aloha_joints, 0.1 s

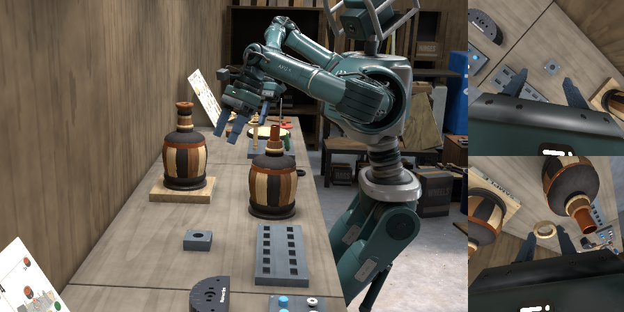R joints 122 24 -105 119 -79 54 34, 372 32 282, 21 37 -91, -87 49 0, 42. L joints 123 76 -104 119 82 -94 -109, 432 379 314, 36 21 -91, 51 -86 0, 71. Torso joints 413. Base. Camera 314 1689 634, 7 -96 -27, -100 -8 2
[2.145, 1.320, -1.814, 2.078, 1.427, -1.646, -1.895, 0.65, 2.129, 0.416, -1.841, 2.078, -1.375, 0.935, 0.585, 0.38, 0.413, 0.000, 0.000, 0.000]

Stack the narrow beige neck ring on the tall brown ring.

[2.145, 1.321, -1.814, 2.078, 1.427, -1.645, -1.896, 0.65, 2.205, 0.344, -1.735, 2.056, -1.269, 0.999, 0.645, 0.29, 0.413, 0.000, 0.000, 0.000]
